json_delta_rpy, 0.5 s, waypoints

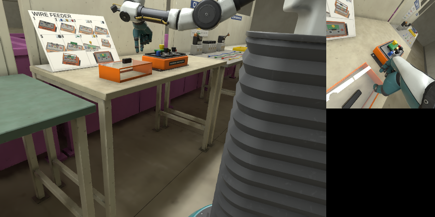R 616 -286 972, 0 0 -100, 8 -100 0, 25, tips 15 19 125, 15 75 125, 6 44 74, -10 40 66, -22 39 60. Base. Camera 173 641 1089, 29 -88 -38, -94 -33 6

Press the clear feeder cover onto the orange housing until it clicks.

{"arm": {"position": {"x": -0.2, "y": -1.1, "z": -0.2}, "rotation": {"roll": 0.1, "pitch": 0.0, "yaw": 0.0}, "grip": 0.27, "thumb": {"thumb_x": 0.2, "thumb_y": 0.0, "thumb_z": 0.0}, "index": {"index_x": -0.2, "index_y": -0.2, "index_z": 0.0}, "middle": {"middle_x": -0.1, "middle_y": 0.1, "middle_z": -0.5}, "ring": {"ring_x": -0.1, "ring_y": 0.2, "ring_z": -0.6}, "little": {"little_x": 0.1, "little_y": -0.1, "little_z": 0.0}}, "base": {"forward": 60.6, "left": 135.7, "turn_left": -8.5}}
